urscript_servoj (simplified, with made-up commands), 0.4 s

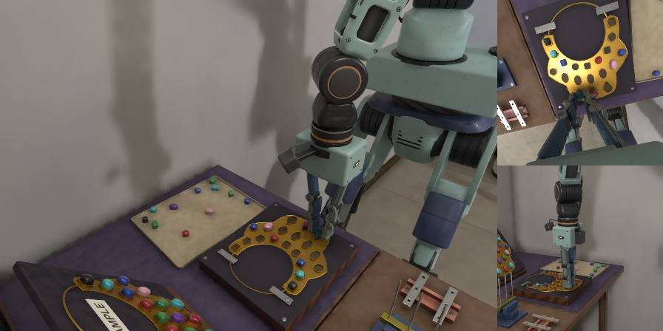R joints -22 46 -24 123 52 22 -45, 417 7 57, 0 0 -100, 0 -100 0, 16. Torso joints 352. Base. Camera 843 246 494, -60 -59 -54, -69 72 -3
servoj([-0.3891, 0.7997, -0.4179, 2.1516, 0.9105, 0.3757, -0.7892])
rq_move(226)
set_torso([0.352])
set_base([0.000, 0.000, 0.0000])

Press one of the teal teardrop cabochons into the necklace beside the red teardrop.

servoj([-0.3561, 0.8356, -0.3786, 2.1352, 0.9345, 0.3467, -0.8122])
rq_move(237)
